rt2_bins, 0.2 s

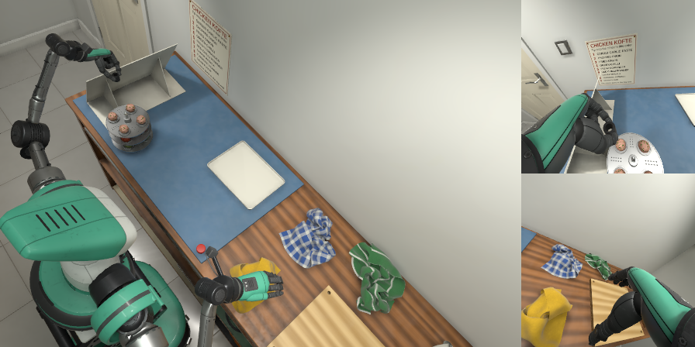R 378 -388 304, 21 -10 -97, 88 -41 24, 96, tips 15 -12 123, 21 106 124, 4 106 125, -13 107 122, -28 104 102. L 461 536 345, 19 -39 -90, -91 -41 -1, 9, tips 16 -30 125, 15 -63 126, 7 -45 65, -10 -43 57, -22 -42 52. Base. Camera 116 -484 1354, 42 31 -85, 74 -65 13

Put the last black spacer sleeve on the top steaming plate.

0 128 128 128 128 128 128 0 128 128 128 128 128 128 128 128 128 128 128 128 128 128 128 124 122 110 129 128 125 255 128 128 128 128 128 128 128 128 128 128 128 128 128 128 129 128 128 128
